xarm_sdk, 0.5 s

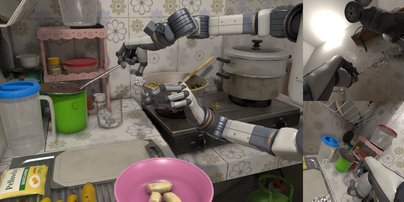R 527 -277 259, 29 -19 -94, 54 -78 33, 12, tips 17 27 106, 18 65 107, 6 43 74, -10 40 66, -21 39 59. L 515 -80 236, 100 -9 -3, -5 -25 -97, 0, tips 15 -40 125, 23 -53 125, 6 -53 125, -10 -43 56, -22 -41 51. Camera 686 485 455, -28 -89 -35, -96 30 0
right.set_servo_cartesian([526.6, -276.6, 258.7, 160.8, -6.8, 37.2])
right.set_gripper_position(110)
right.move_thumb(17.0, 26.8, 106.3)
right.move_index(17.6, 65.1, 107.0)
right.move_middle(5.9, 43.3, 73.6)
right.move_ring(-9.8, 40.3, 65.6)
right.move_little(-21.5, 38.8, 59.1)
left.set_servo_cartesian([515.4, -80.2, 236.1, -91.5, -14.7, -94.6])
left.set_gripper_position(0)
left.move_thumb(14.8, -39.7, 124.9)
left.move_index(23.4, -53.3, 125.2)
left.move_middle(5.9, -52.8, 124.7)
left.move_ring(-10.3, -43.1, 56.0)
left.move_little(-21.9, -41.5, 50.9)

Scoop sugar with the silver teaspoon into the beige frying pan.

right.set_servo_cartesian([525.5, -217.3, 275.0, 166.2, 3.3, 54.6])
right.set_gripper_position(21)
right.move_thumb(18.1, 29.1, 105.9)
right.move_index(17.8, 64.9, 107.3)
right.move_middle(6.2, 44.2, 74.1)
right.move_ring(-10.8, 40.2, 65.9)
right.move_little(-20.9, 39.7, 59.3)
left.move_thumb(16.3, -50.7, 121.3)
left.move_index(22.5, -48.6, 123.0)
left.move_middle(5.4, -46.4, 121.3)
left.move_ring(-10.7, -42.6, 55.7)
left.move_little(-21.5, -41.5, 50.8)
